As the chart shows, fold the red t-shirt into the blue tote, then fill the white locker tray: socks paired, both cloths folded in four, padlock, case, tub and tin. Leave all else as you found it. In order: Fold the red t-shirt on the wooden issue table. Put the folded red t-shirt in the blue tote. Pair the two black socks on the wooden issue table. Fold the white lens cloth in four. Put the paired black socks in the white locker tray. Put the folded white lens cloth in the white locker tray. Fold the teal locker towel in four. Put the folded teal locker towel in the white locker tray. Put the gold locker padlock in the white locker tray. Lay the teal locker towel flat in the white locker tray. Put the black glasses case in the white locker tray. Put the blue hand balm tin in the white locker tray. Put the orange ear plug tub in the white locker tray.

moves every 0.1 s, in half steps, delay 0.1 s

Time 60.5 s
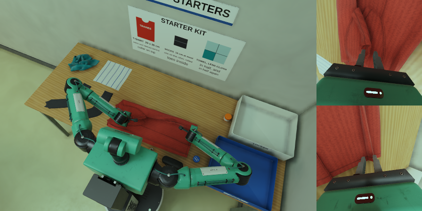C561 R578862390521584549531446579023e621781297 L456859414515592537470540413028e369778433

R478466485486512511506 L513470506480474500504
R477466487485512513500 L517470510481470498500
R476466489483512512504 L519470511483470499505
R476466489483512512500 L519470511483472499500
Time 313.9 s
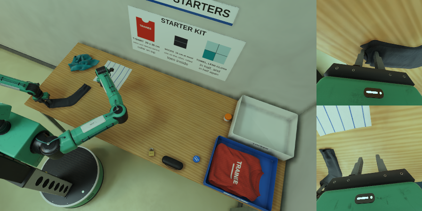C561 R413837466499600500591500459040e450775382 L284870453508600501599492514029e193780458

R565498469e522492462 L511502501501500494491
R562498471 L513504500502500490500
R556500475 L510502498503498488488
R550498477 L509502500501498487500
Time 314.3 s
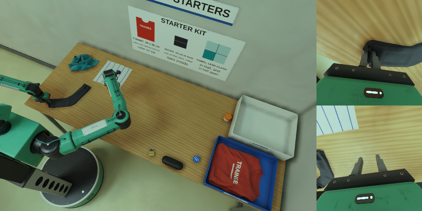C561 R427837460500600500592500460040e455775373 L287870454514599502598486513011e192781458

R543500478 L505504498501500487500
R531498486
R517498492 L501502498
hold
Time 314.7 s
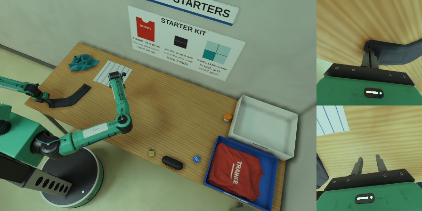C561 R436837456500600500592500460040e458775367 L288870454521598504597478513004e189782456

hold
hold
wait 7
L503498499498500504500
L505490498498500510500e528490520
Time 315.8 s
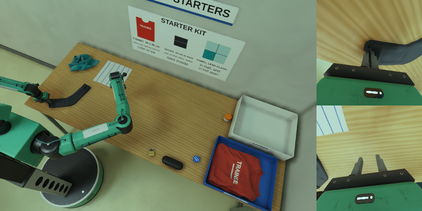C561 R437837456500600500592500460040e458775366 L288870454521598503597478513004e189782456

L507480499498500519500e545480532
R499498497 L509470500497500525500
L511468501495500529500
R499498497 L513468500495500531500
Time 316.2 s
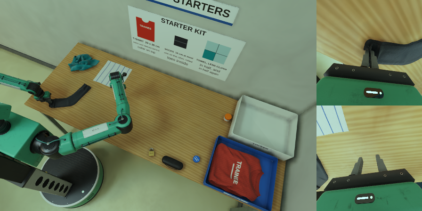C561 R437837456500600500592500460040e458775366 L289867454510599502599490513004e197779461

L517474501496500531500
L521480503496500531500
L523482502496500533500
L522482501496500533500
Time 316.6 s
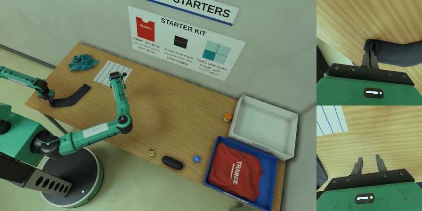C561 R437837456500600500592500460040e458775366 L293861455488599498598512513004e213775469

L522486501496500533500
L523492502496500531500e595490520
L523500502496500533500
L523504502496500533500
